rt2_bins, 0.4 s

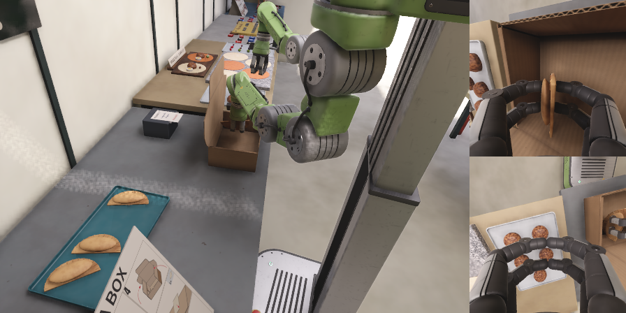R 403 -544 194, 0 14 -99, 2 99 14, 0, tips 19 -7 130, 18 6 131, -18 7 130, -18 -7 130. L 401 -301 60, 8 -45 -89, -16 87 -46, 12, tips 19 15 130, 18 -13 130, -18 -16 130, -18 15 130. Base. Camera 95 776 697, 23 -78 -58, -94 -32 7

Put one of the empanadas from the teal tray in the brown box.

0 128 128 128 128 128 128 255 128 128 128 128 128 128 128 127 128 128 128 128 128 126 109 121 127 129 238 128 128 128 128 128 128 128 128 128 128 128 128 128 128 128
